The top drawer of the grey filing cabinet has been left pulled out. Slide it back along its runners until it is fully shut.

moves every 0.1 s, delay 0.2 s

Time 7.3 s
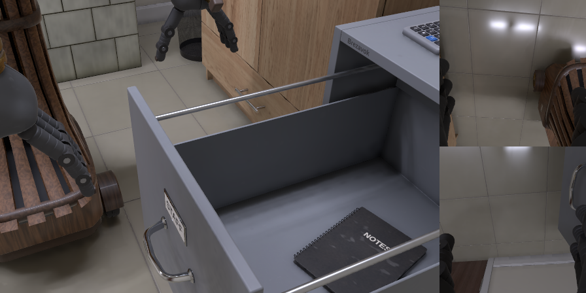C537 R446586346500600500591500541126t500425645i523574647m500574647r477574647e388493399 L491602471500600500409500459126t500576645i523426647m500426647r477426647e473525552

hold
L494498495500499501500
L484496486500498504500
L474493477501496506500
L467491470501495508500
L463490466501495509500
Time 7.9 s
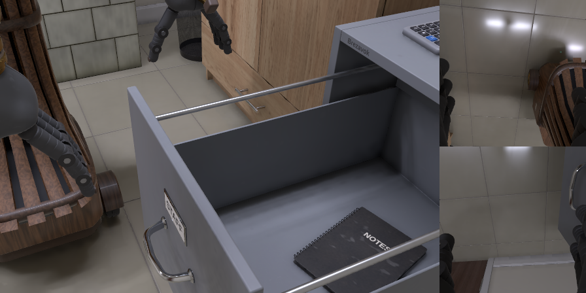C537 R446586346500600500591500541126t500425645i523574647m500574647r477574647e388493400 L485601465495600500410496456126t500576645i523426647m500426647r477426647e467531547

R500499500 L463491464502495510500
L464492463502494510500
L464492463502494510500
L464492463502494510500
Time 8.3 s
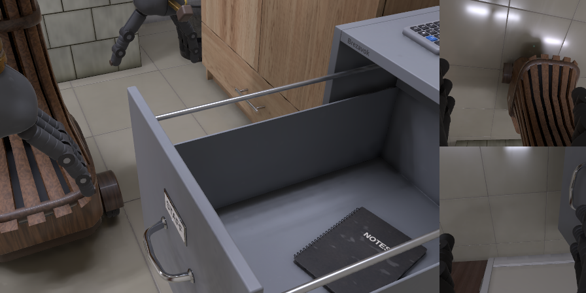C537 R446586346500600500591500541126t500425645i523574647m500574647r477574647e388493400 L468597450481598502416484448126t500576645i523426647m500426647r477426647e452544530

L466493462502494510500
L467494460502494510500
L469495459502494510500
L472497457503494509500
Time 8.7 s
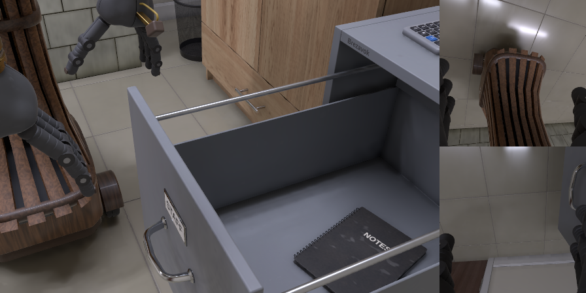C537 R446586346500600500591500541126t500425645i523574647m500574647r477574647e388493400 L453594433466594502424474440126t500576645i523426647m500426647r477426647e438549510

L475499455504494508500
L481503452504494507500
L490506450505494505500
L502509451506496500500
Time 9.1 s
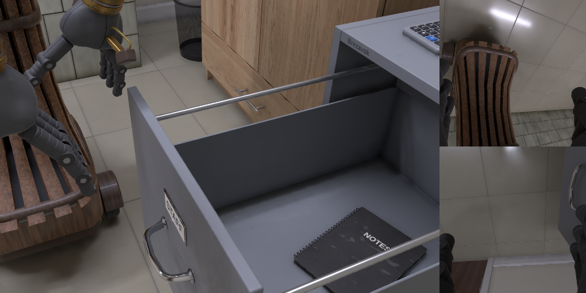C537 R446586346500600500591500541126t500425645i523574647m500574647r477574647e388493400 L442594413454589504433469432126t500576645i523426647m500426647r477426647e433547489

L513513454506498494500
L520513460505500489500
L521509468504502486500
L520505479503502487500
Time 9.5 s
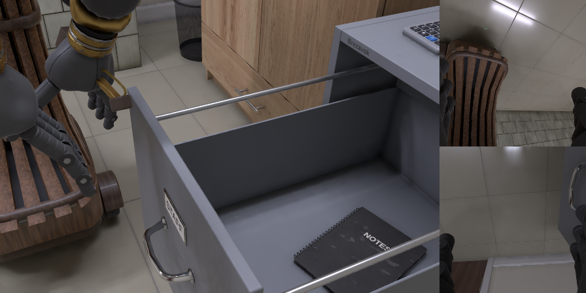C537 R446586346500600500591500541126t500425645i523574647m500574647r477574647e388493400 L446599393460591511434480428126t500576645i523426647m500426647r477426647e438540466

L517502490501502490500
L512501497500501494500
L505500499
hold
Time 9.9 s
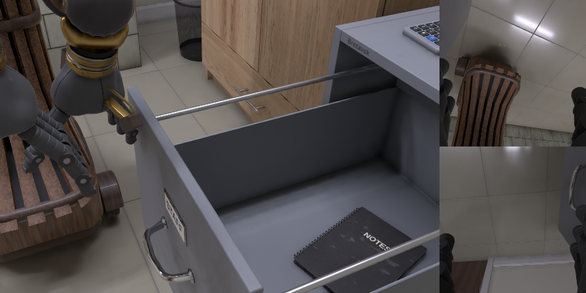C537 R446586346500600500591500541126t500425645i523574647m500574647r477574647e388493400 L453601387473595515430492429126t500576645i523426647m500426647r477426647e440536459

L500499500
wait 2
L508500504500501499500
L516501509501502498500
L526502514502502497500
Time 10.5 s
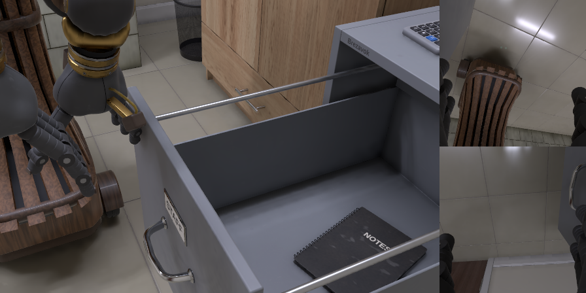C537 R446586346500600500591500541126t500425645i523574647m500574647r477574647e388493400 L454600387474595515430492429126t500576645i523426647m500426647r477426647e440536459

L537504518502502495500i500494498
L547505522502502494500i500490496
L552505525502503494500i500488495
L553505526503503494500i500487495
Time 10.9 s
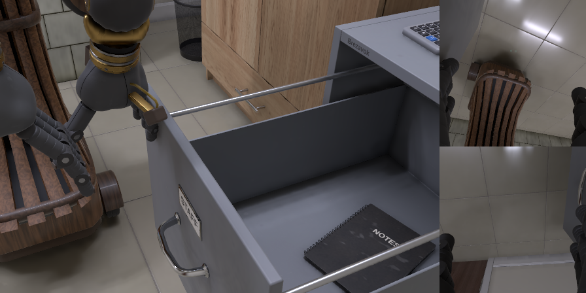C537 R446586346500600500591500541126t500425645i523574647m500574647r477574647e388493400 L466601393480596518428498431126t500576645i523434650m500426647r477426647e447537463

L553504526503503493500i500486494
L552504526503503493500i500486494
L552504526502503493500i500486494
L553503525502503493500i500486494
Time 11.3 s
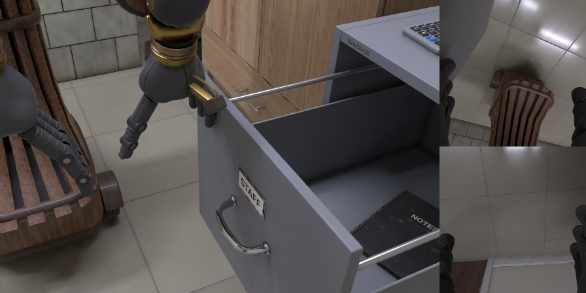C537 R446586346500600500591500541126t500425645i523574647m500574647r477574647e388493400 L488604403490597522425507434126t500576645i523431649m500426647r477426647e458538468

L553503525503503492500i500486493
L553503525503503492500i500486493
L553503526503503492500i500486493
L553503526503503492500i500486494
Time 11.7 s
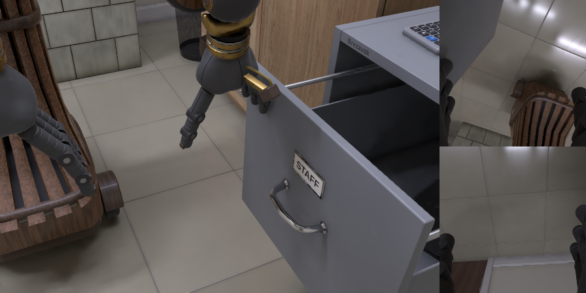C537 R446586346500600500591500541126t500425645i523574647m500574647r477574647e388493400 L509606414500597525423516438126t500576645i523428647m500426647r477426647e468536473

L552503525503503493500i500486494
L547502522502502493500i500486494
L541501519502502494500
L533502517502502495500
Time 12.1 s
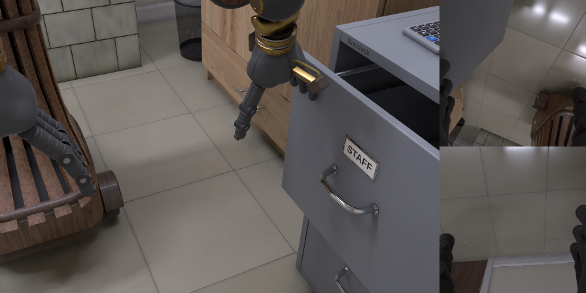C537 R446586346500600500591500541126t500425645i523574647m500574647r477574647e388493400 L531608424510595529423526442126t500576645i523425646m500426647r477426647e477533476

L526502513501502496500i500492496
L520501510501501497500i500495498
L515500508501500497500i500497499
L511500505i500507503
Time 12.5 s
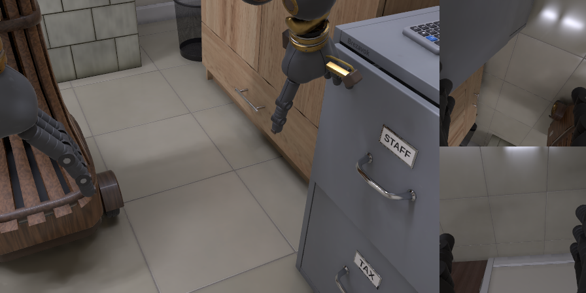C537 R446586346500600500591500541126t500425645i523574647m500574647r477574647e388493400 L545608431517594531423532445126t500576645i523417643m500426647r477426647e482529476

L510501505500501499500i500505502
L507502504i500501500
Li500497499
L502501502i500494498
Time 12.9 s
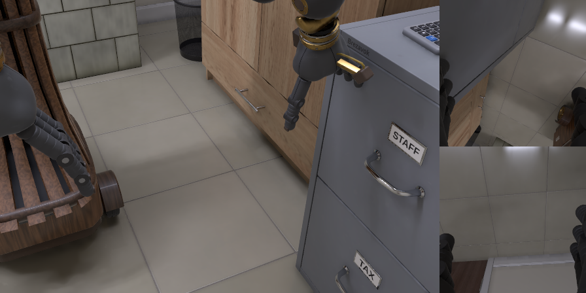C537 R446586346500600500591500541126t500425645i523574647m500574647r477574647e388493400 L548608432520593531424535445126t500576645i523430648m500426647r477426647e483529476

Li500492497
L499500501i500491497
L489496496499499502500i500490496
L476491489499498504500i500489496
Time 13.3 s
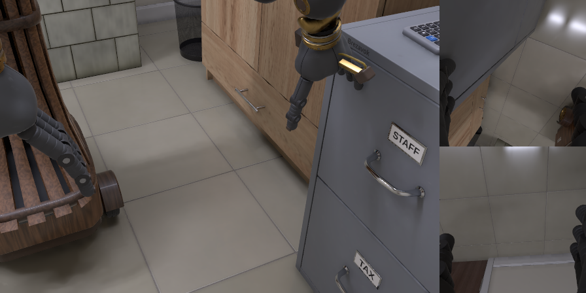C537 R446586346500600500591500541126t500425645i523574647m500574647r477574647e388493400 L549608432520593531424535446126t500576645i523431648m500426647r477426647e483529476

L462487483498497505500i500496498
L455484479498497505500i500502501
L453483478498498506500i500504502
L456483478498498506500
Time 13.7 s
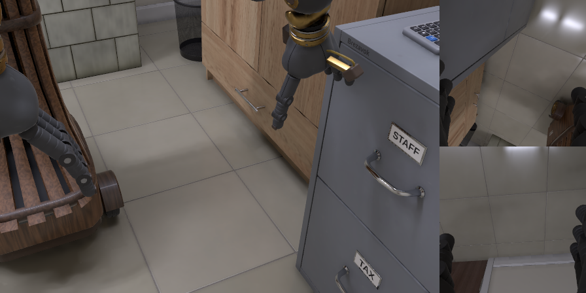C537 R446586346500600500591500541126t500425645i523574647m500574647r477574647e388493400 L537604427514595529424529443126t500575645i523422645m500426647r477426647e478533478

L464487483499498506500
L473490488499498504500i500501500
L486494494
L496498498
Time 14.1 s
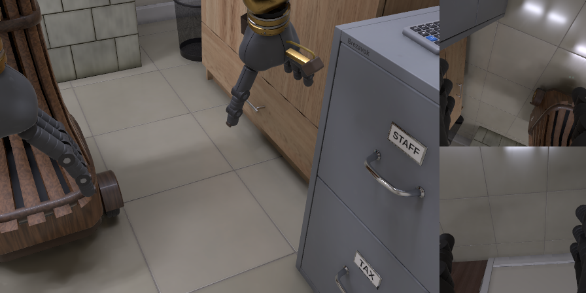C537 R446586346500600500591500541126t500425645i523574647m500574647r477574647e388493400 L519598419506596527423522440126t500576645i523425647m500426647r477426647e471536476

L500500500500500501500
hold
hold
hold
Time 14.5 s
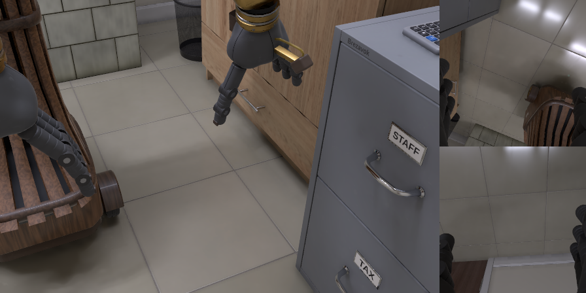C537 R446586346500600500591500541126t500425645i523574647m500574647r477574647e388493400 L517597418504596527423520439126t500576645i523426647m500426647r477426647e471536476

hold
hold
hold
hold
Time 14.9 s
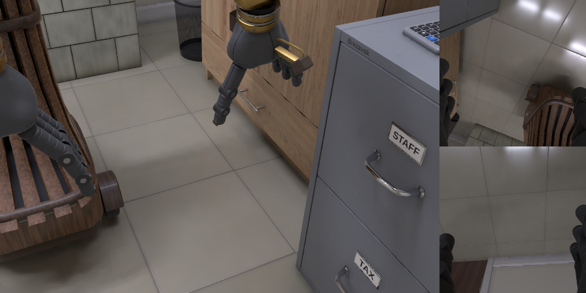C537 R446586346500600500591500541126t500425645i523574647m500574647r477574647e388493400 L517597418504596527423520439126t500576645i523426647m500426647r477426647e471536476

hold
hold
hold
hold
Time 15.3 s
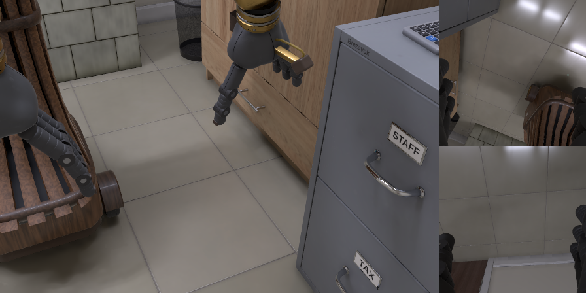C537 R446586346500600500591500541126t500425645i523574647m500574647r477574647e388493400 L517597418504596527423520439126t500576645i523426647m500426647r477426647e471536476

done
